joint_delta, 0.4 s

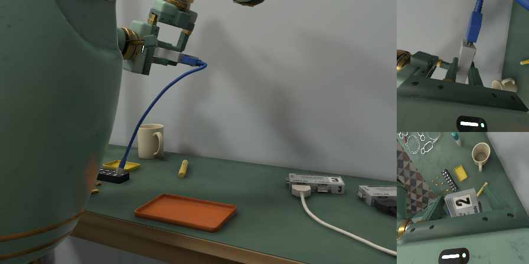R joints 99 14 -74 64 130 -105 23, 591 -17 316, 1 37 -93, 87 -45 -17, 92. L joints 46 8 -55 115 9 -75 144, 549 -65 307, 88 -44 -18, -8 23 -97, 23. Torso joints 297. Camera -357 -458 311, 92 33 -19, 34 -94 0

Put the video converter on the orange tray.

R500501499505494503501462 L500500500501500500500477
